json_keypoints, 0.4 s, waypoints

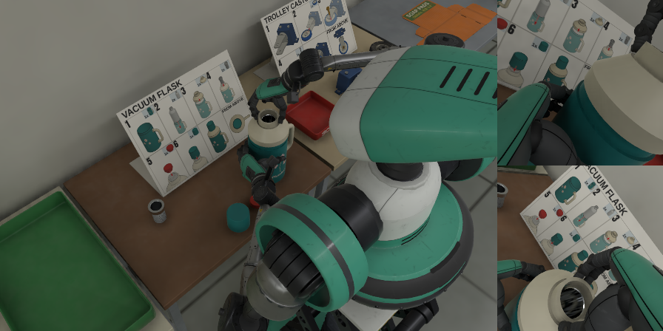R 462 -117 250, 0 0 -100, 86 50 0, 52, tips 17 10 124, 24 77 125, 7 77 125, -10 43 56, -22 42 51. L 451 -97 120, 33 -87 -36, -94 -35 -1, 96, tips 15 14 122, 21 -109 123, 4 -108 125, -13 -104 121, -28 -100 104. Base. Camera -174 486 1130, 48 -40 -78, -65 -76 -2
{"right": {"points": [462.2, -117.4, 370.0, 430.6, -135.3, 250.0, 493.0, -98.8, 249.9], "thumb": [16.7, 9.6, 124.4], "index": [23.6, 76.9, 125.3], "middle": [6.8, 76.8, 125.0], "ring": [-10.1, 43.2, 55.7], "little": [-22.0, 41.9, 50.5]}, "left": {"points": [411.1, 7.9, 163.4, 396.9, -117.3, 119.8, 505.4, -76.2, 121.0], "thumb": [15.4, 13.9, 122.2], "index": [20.7, -109.1, 122.8], "middle": [3.9, -107.8, 124.9], "ring": [-12.8, -104.3, 121.4], "little": [-28.2, -100.3, 104.5]}, "base": [0.0, 0.0, 0.000]}

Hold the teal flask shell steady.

{"right": {"points": [462.8, -117.5, 359.0, 437.4, -132.0, 239.1, 487.3, -102.7, 238.9], "thumb": [19.2, 40.6, 118.4], "index": [21.7, 60.6, 122.3], "middle": [6.8, 61.9, 121.0], "ring": [-10.2, 43.5, 55.6], "little": [-21.7, 41.9, 50.4]}, "left": {"points": [411.3, 7.2, 163.0, 399.3, -117.2, 119.3, 504.0, -77.3, 120.6], "thumb": [15.3, -15.9, 125.8], "index": [20.5, -91.1, 127.4], "middle": [4.0, -98.0, 125.6], "ring": [-12.5, -99.7, 122.4], "little": [-28.2, -100.6, 104.9]}, "base": [0.4, 0.3, 0.000]}
